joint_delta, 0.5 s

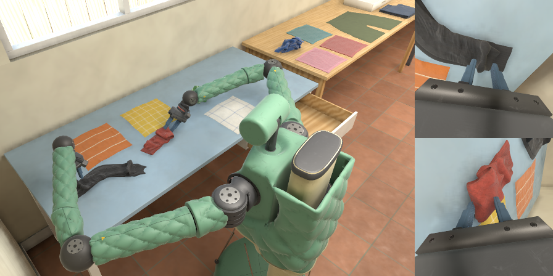R joints 101 53 -105 117 -77 37 -104, 728 -89 838, 22 67 -71, 22 67 71, 44. L joints 92 64 -85 98 92 -97 38, 779 469 871, 0 0 -100, -7 100 0, 34. Torso joints 460. Base. Camera -353 895 2031, 48 -58 -66, -78 -63 -1

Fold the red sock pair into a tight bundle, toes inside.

R497495497499488493506487 B500500500
